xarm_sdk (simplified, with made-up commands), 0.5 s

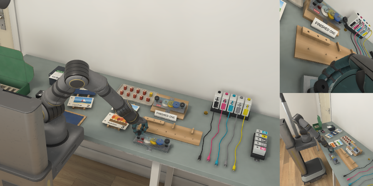R 293 -329 51, -1 1 -100, 79 -61 -2, 16, tips 11 26 104, 21 55 105, 5 54 105. Base. Camera -949 -703 1166, 79 24 -56, 34 -94 7
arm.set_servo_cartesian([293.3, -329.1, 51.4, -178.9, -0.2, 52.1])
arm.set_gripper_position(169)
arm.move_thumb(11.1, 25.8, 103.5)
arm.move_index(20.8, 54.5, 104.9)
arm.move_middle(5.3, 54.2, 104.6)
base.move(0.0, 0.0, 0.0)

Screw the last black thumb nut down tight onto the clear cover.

arm.set_servo_cartesian([294.5, -329.6, 53.1, -179.6, 0.1, -1.3])
arm.set_gripper_position(15)
arm.move_thumb(16.7, 43.4, 97.9)
arm.move_index(18.6, 43.0, 101.5)
arm.move_middle(5.0, 45.6, 101.5)
base.move(0.0, -0.1, 0.0)
